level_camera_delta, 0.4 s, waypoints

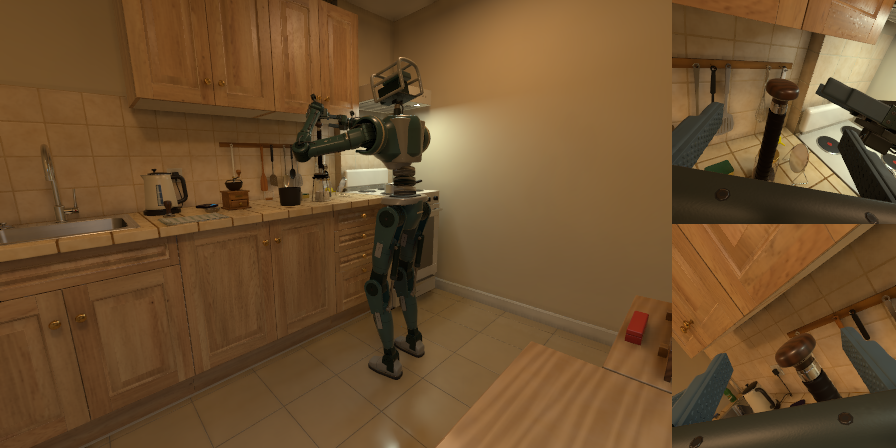R -38 -269 1979, -96 -17 23, 15 37 92, 98. L -98 -269 1850, -3 9 100, 100 0 3, 104. Base. Camera 1152, -1 20 98, 100 3 0

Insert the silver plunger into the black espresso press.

R536486494500500500500 B500500500
